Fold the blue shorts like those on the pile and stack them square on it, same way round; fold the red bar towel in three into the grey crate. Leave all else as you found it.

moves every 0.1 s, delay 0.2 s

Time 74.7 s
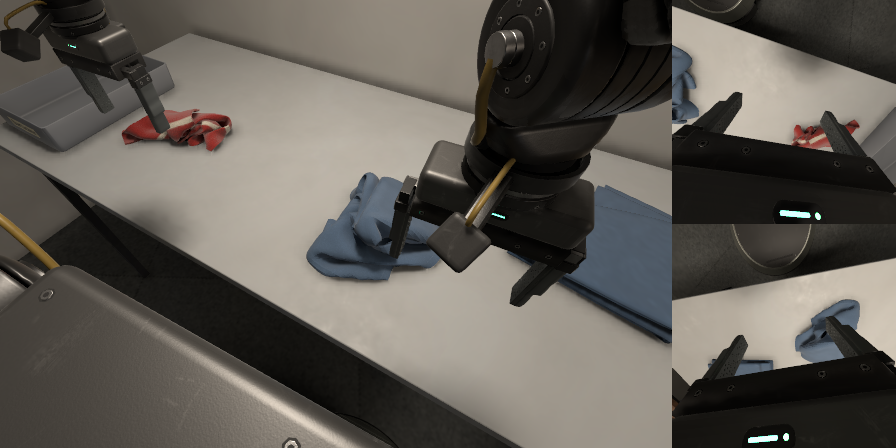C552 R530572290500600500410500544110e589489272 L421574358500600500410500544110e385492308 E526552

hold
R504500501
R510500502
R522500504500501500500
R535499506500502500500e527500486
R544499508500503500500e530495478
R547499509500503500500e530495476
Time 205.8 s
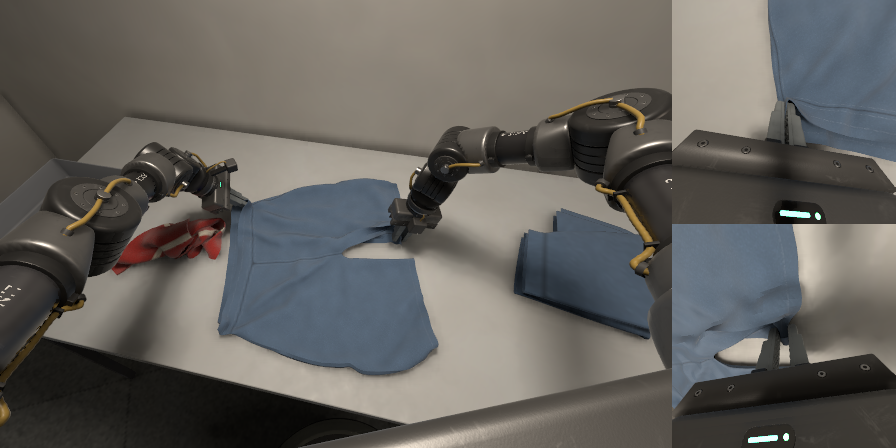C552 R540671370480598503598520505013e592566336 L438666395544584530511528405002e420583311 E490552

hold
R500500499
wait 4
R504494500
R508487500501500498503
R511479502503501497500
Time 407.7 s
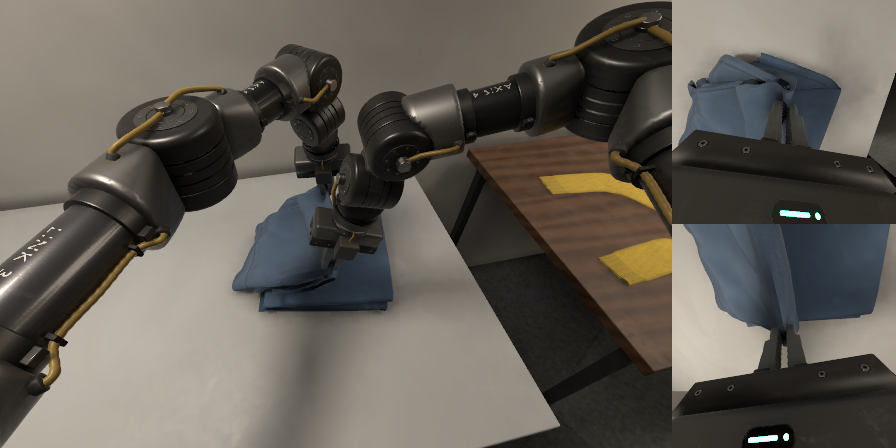C548 R496626336473596503596527504009e572535331 L494626387505597522600494503008e457551323 E497548

Le497484500
hold
hold
hold
hold
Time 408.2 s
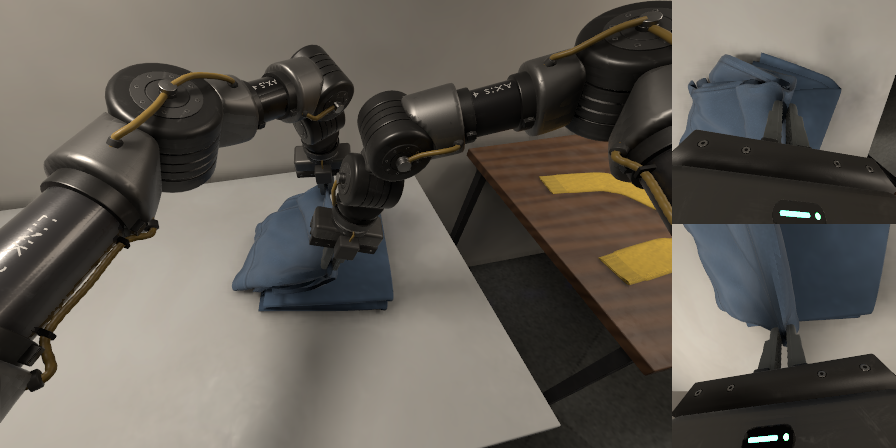C548 R496625336473596503596527504009e572535331 L494626387505597522600494503008e456546323 E497548

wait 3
R498497499 L498496500
R496492499499499501500 L496491500
R492484499 L492483500
R490477499499500502500 L489477499
R487473499499500502500 L487473499499500501500
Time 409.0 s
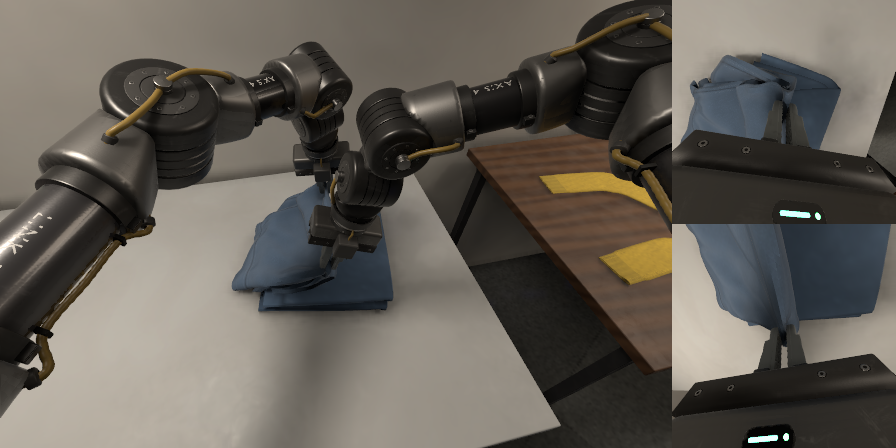C548 R495624336472596502596528504009e572534330 L493624387505597522600494503008e454544323 E497548

R486473499499500502500 L485473499
R484474499498500502500 L486473500
R484474499498500503500e492484496 L484473500e487477499
R483474499 L483474500e488476498
R483475499499499502500 L483474499e487476497
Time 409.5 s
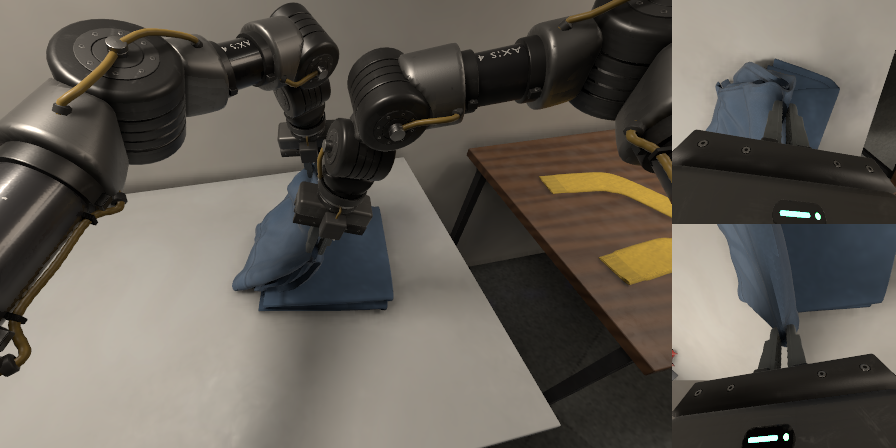C548 R488610335468595500595532504009e569526329 L486610387504598521600495503008e448534322 E497548

R482476498499499502500 L482475498499500500500e487479496
R481475499498500503500 L482475499
R481476499498500503500 L480476499e488480496
R480476499499500503500 L481476499e487478494
R479477498499500502500 L479476499499501500500e487481494
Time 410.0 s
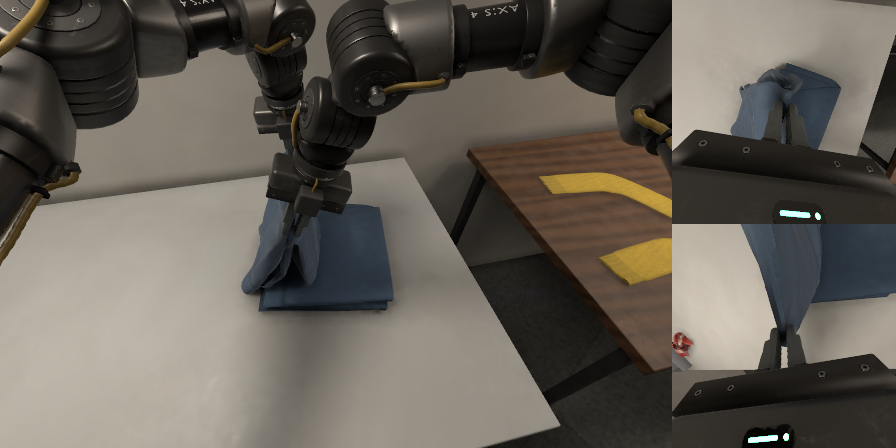C548 R479598335465593498593536503009e564520327 L477598387504598520600495503008e441523320 E497548

R478477498499500502500 L478476498
R478479499499500502500 L477478499
R478480499499500502500 L477480499
R477481499499500502500 L477482499
R476483499 L476482499
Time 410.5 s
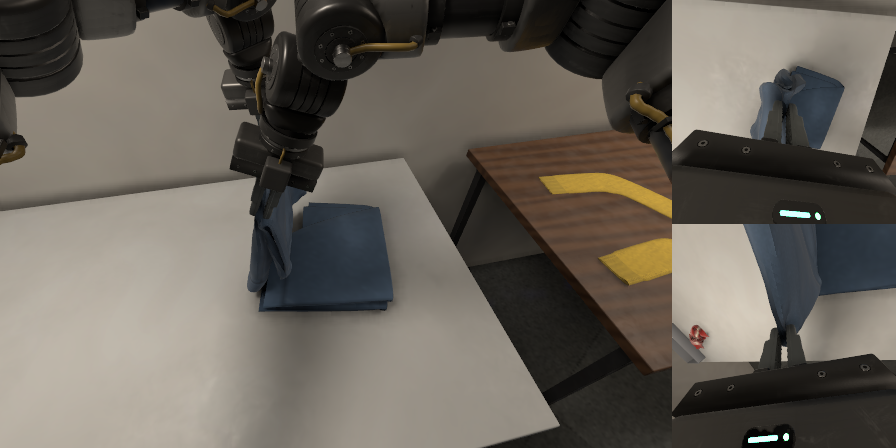C548 R468587335461592496592539503009e556515325 L466587386504598519600496502008e434516318 E497548

R475484498500500501500 L475484499e487486492
R476486498500500501500 L476485499e487486492
R481489499 L481489498e490491495
R488493500500500501500 L488493499e493495497
R495497500 L495497500
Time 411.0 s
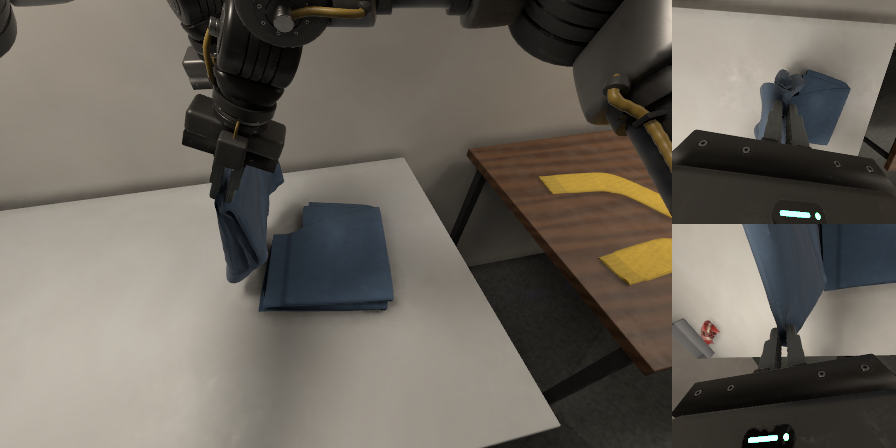C548 R456579334460591495591541502009e545512321 L454579386504598519600495502008e427509314 E497548

hold
hold
hold
hold
hold
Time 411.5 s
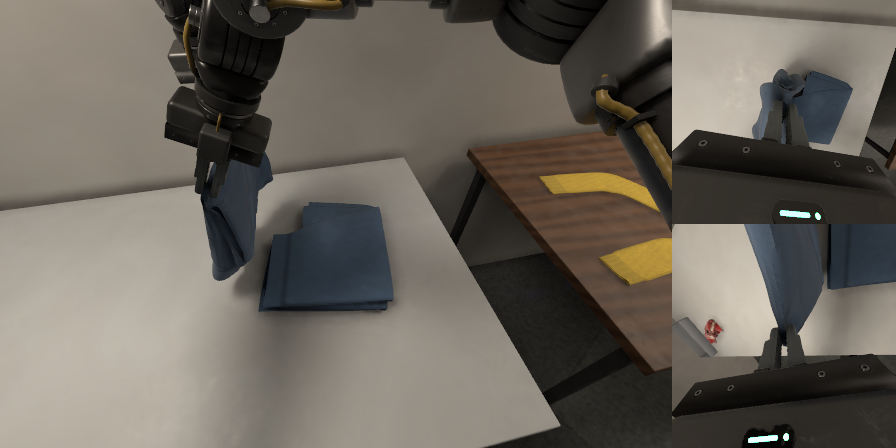C548 R454578334459591495591541503009e544511320 L452578386504598519600496502008e426509314 E497548

hold
hold
hold
R500499499
hold
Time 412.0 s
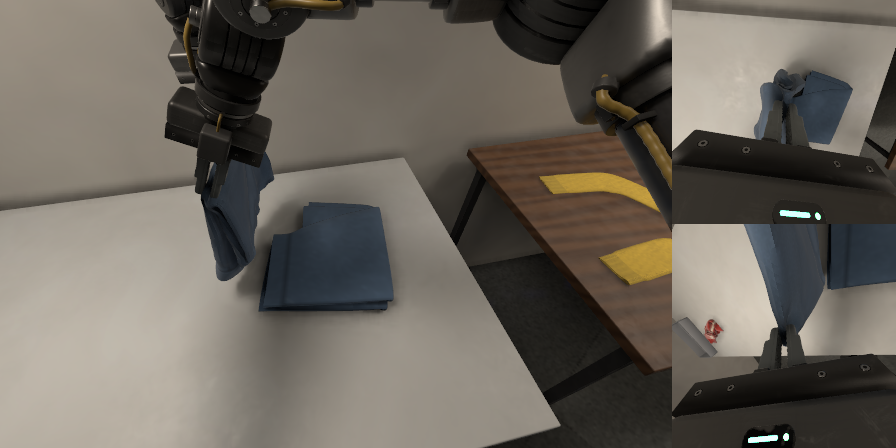C548 R454578334459591495591541503009e544511321 L452578386504598519600496502008e426509314 E497548

hold
hold
hold
hold
hold
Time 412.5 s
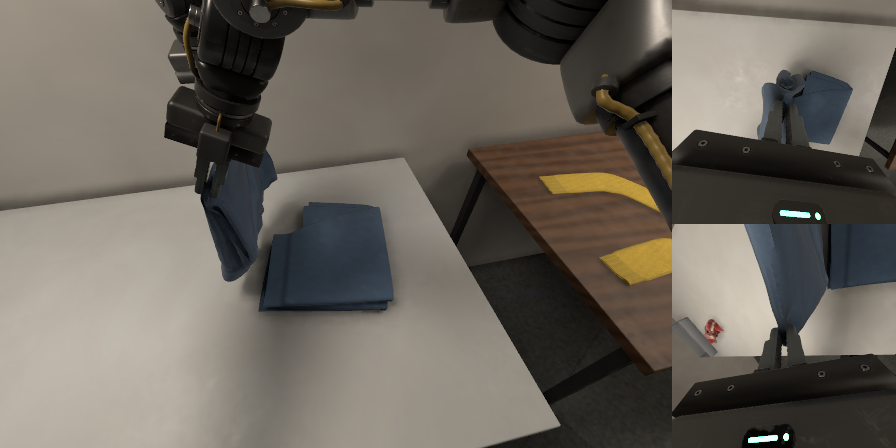C548 R454578334459591495591541503009e544511321 L452578386504598519600496502008e426509314 E497548

hold
hold
hold
hold
hold
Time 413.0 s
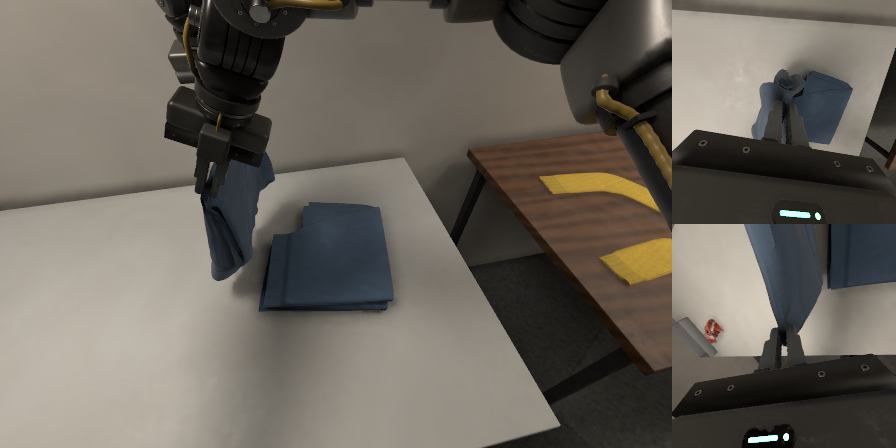C548 R454578334459591495591541503009e544511321 L452578386504598519600496502008e426509314 E497548

hold
hold
hold
hold
hold
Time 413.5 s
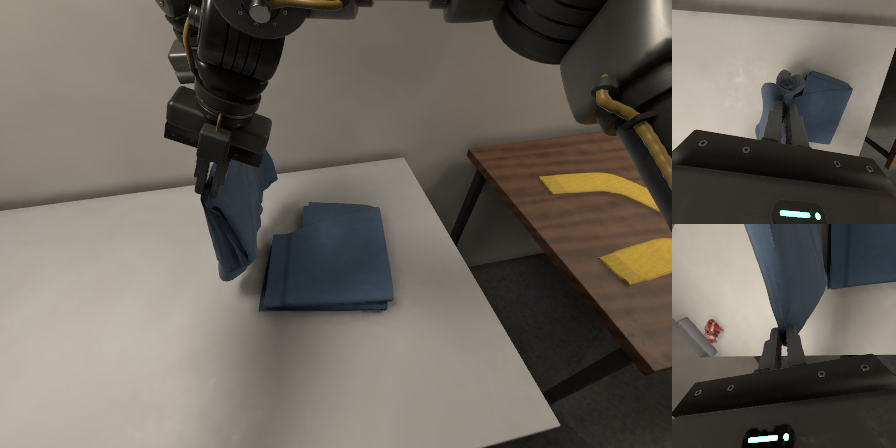C548 R454578334459591495591541503009e544511321 L452578386504598519600496502008e426509314 E497548

hold
hold
hold
hold
hold
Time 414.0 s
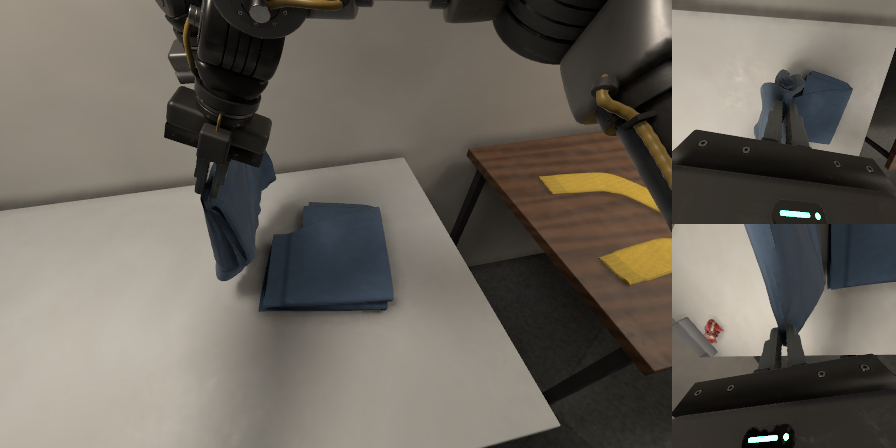C548 R454578334459591495591541503009e544511321 L452578386504598519600496502008e426509314 E497548

hold
hold
hold
hold
R501503498 L500502498
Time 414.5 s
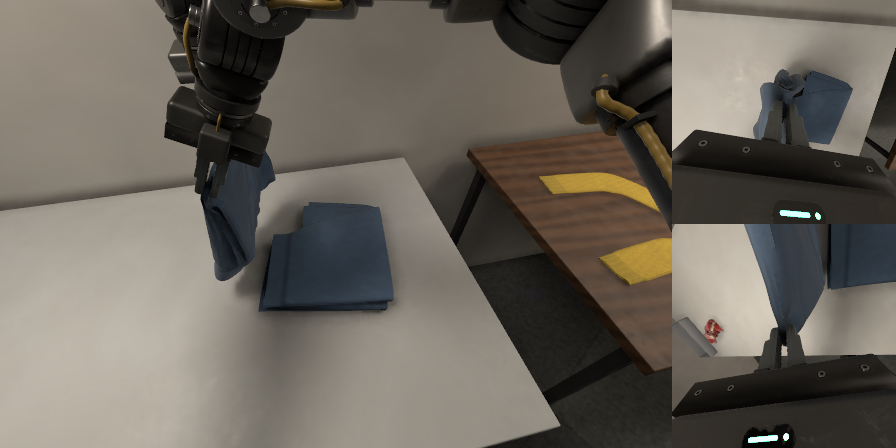C548 R454578334459591495591541503009e544511321 L452578386504598519600496502008e426509314 E497548

R502506496500500499500 L501506496500499500500
R503512493 L501513493
R503517491501500498500 L502518491
R504520491501500498500 L502520490
R505521491500500497500 L503521491
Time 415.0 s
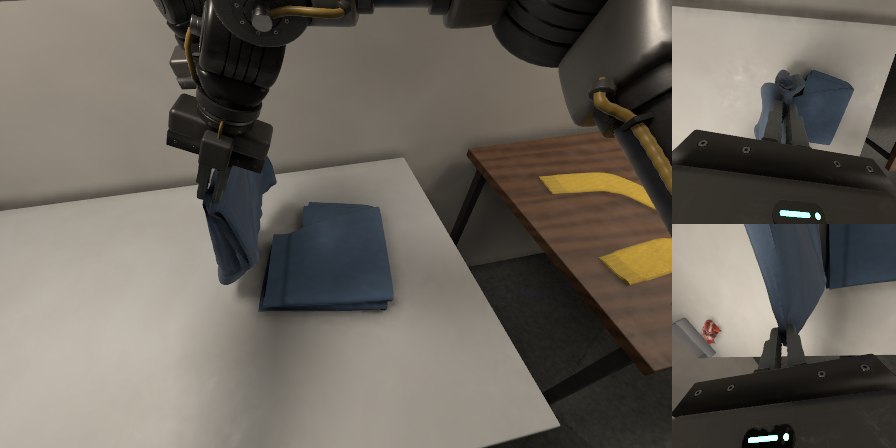C548 R454580333460591495591540503009e544513321 L452580384504598519600496503008e424510314 E497548

R508521493500500497500 L505521493
R510521495500500497500 L508521495
R513520497500500497500 L512520497
R515520499500500497500 L516519499500500499500
R517519499500500497500 L519519499
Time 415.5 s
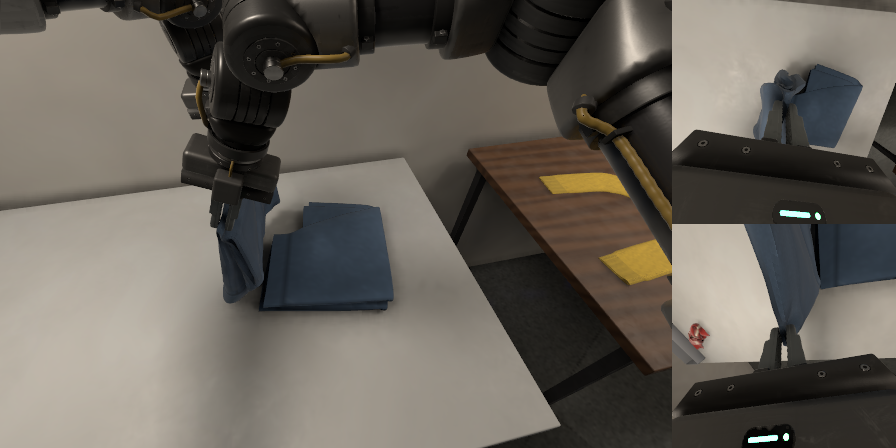C548 R458592329464593496593536503009e545518324 L455592381504598519600496503008e419516316 E497548

R518519499500500497500 L519518500500500499500
R518518500500500497500e509504503 L518518500500500499500
R518517500500500497500 L518517500501500498500
R518515501500500497500 L518516500
R519515501 L518515501501500498500
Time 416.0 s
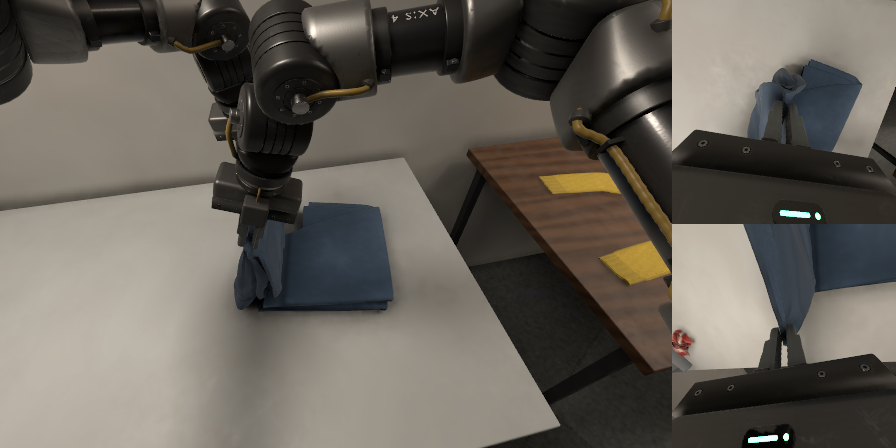C548 R466601329469595496595531503009e548521326 L463601381505598519600494503008e423521319 E497548

R521515501500500498500 L520514502502500498500
R522515502500500498500 L522514502502500498500
R521514502500500498500 L521514502502500498500
R520514501500500498500 L520514502502500498500
R520514501 L520514502503500498500
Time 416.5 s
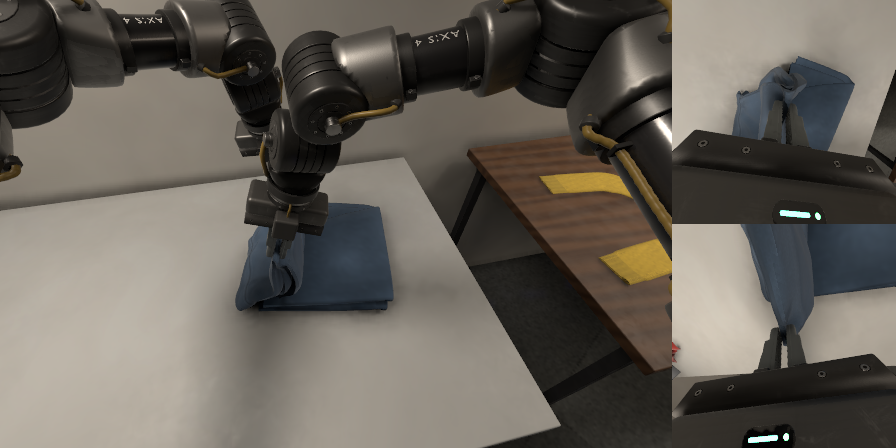C548 R476609330472596496596528503009e554524328 L473609381508597521600491503008e427527321 E497548

R520514502 L520514502503500498500
R520515502 L520514502503501497500
R520515502 L520515502503501497500
R519515502 L519515502503500497500
R519515502 L519515503503500497500
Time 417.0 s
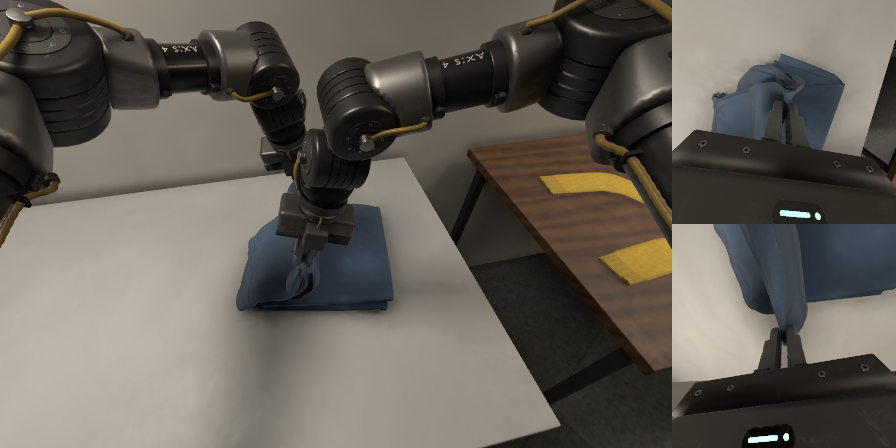C548 R487617331474597496596526503009e564530330 L484617383512596526599487502008e433534323 E497548

R519515502 L519515503503500497500
R519515503 L519515503504500497500
R519515503e514506500 L519515502504500497500
R519515502 L519514502504500497500
R520514502 L519514502504500498500e514511501
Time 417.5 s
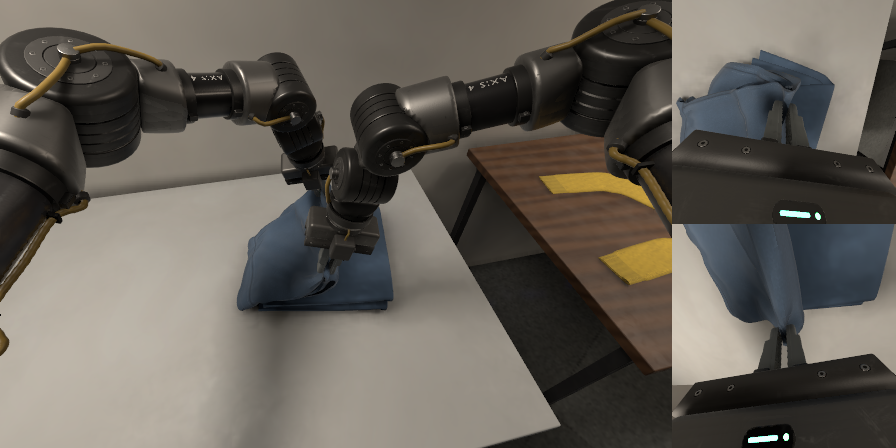C548 R496624332474597497596526503009e571534331 L493625384517594530598482501008e437540324 E497548

R520514502499500500500 L520513503503500498500e515510500
R520514503499500501500 L521513503503500497500e515511500
R520514503499500502500 L519513503504500497500e512512500
R519513502500500503500 L518513502504501497500e510514500
R518511502500500503500 L518512502503501498500
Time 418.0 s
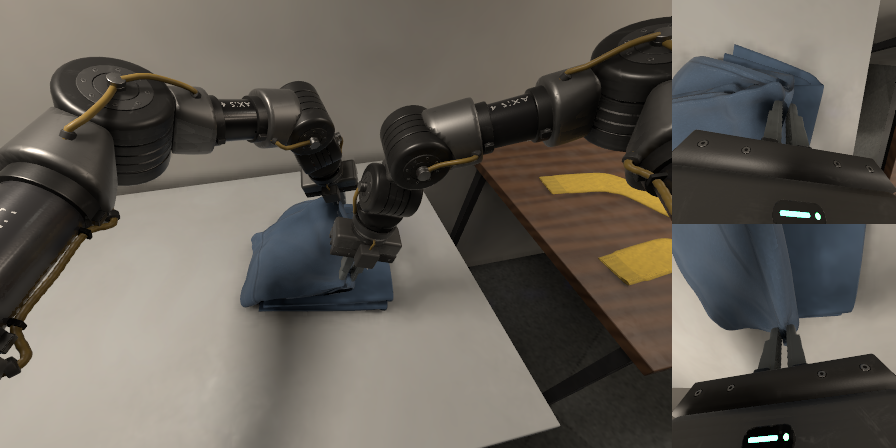C548 R506632334474596496596527503009e580539331 L503632385520591535598478500008e443546325 E497548

R514509501499500502500 L514509501502500498500
R509505501 L510505502502500498500
R504503500
R501501499500500500500 L501501500
hold
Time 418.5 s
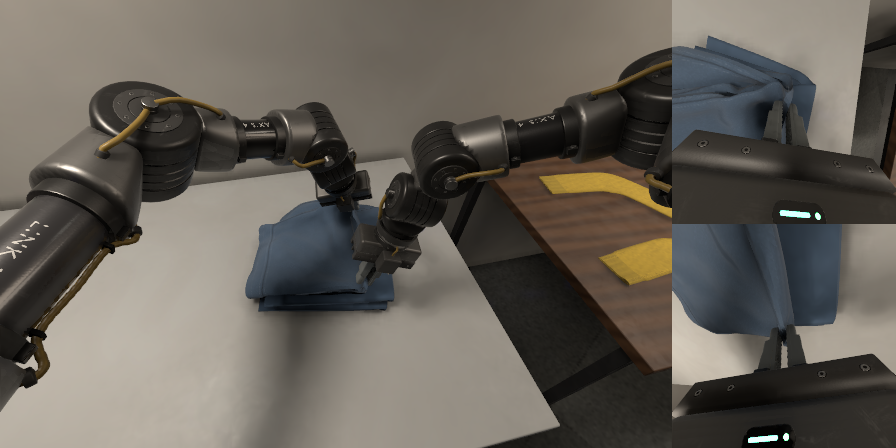C548 R513637335470595495595531503009e589544329 L510638386524589539597475499008e448552324 E497548

hold
hold
hold
hold
L500499500
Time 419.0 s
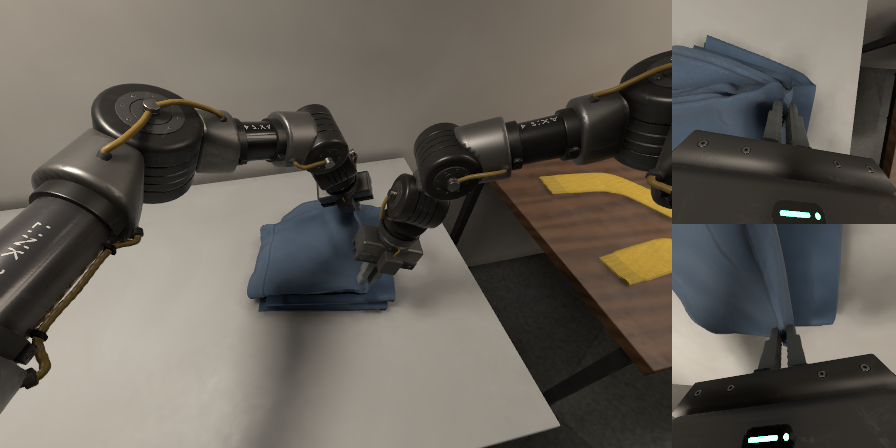C548 R514638335470595495595531503009e590544329 L511638386524589540597474498008e448552324 E497548

hold
R501500500 L502500500
R502501500 L503501500501499501500
R505502500500500501500 L506503501501499503500
R509504500499500503500 L509504501501499505500
R512506500499500504500 L513505501501499505500
R514507501499500504500 L514506501501499505500
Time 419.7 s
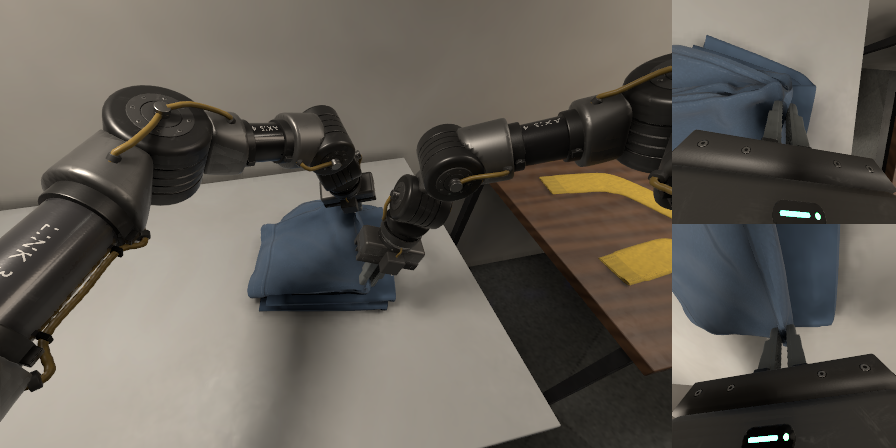C548 R516639335468595494595532503009e593545328 L513639387520589541598478499008e454553324 E497548

R513507501499500504500 L514507501501499504500
R512507500499500504500 L512507501501499504500
R510507500499500504500 L510506500
R508505500 L508505500501500502500
R505503500499500501500 L505503500
